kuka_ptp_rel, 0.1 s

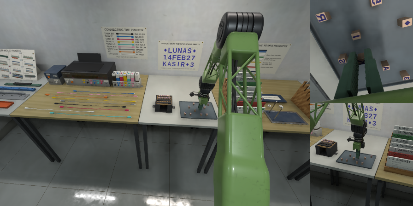R joints 6 50 101 0 29 -96, 881 -83 29, 0 0 -100, 100 1 0, 13. Torso joints 643. Base. Camera 25 200 794, 76 5 -64, 7 -100 0

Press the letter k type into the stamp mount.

PTP_REL {A1 -1.09, A2 -0.81, A3 -0.21, A4 0.06, A5 1.06, A6 1.04}
GRIP(0.0)
